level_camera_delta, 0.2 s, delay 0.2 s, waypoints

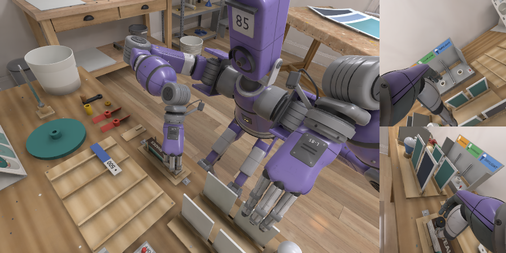R -7 566 401, 0 100 0, -5 0 -100, 33, tips 15 23 124, 24 71 126, 6 71 125, -10 41 66. L 163 334 179, 0 100 0, 69 0 72, 96, tips 15 12 123, 21 -106 124, 4 -106 125, -13 -107 122. Base. Camera 632, 5 71 71, 100 -7 0

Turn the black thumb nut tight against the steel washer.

R500500501500500500475t500506500i499490500m500492500r500500500 L500500500 B500500500
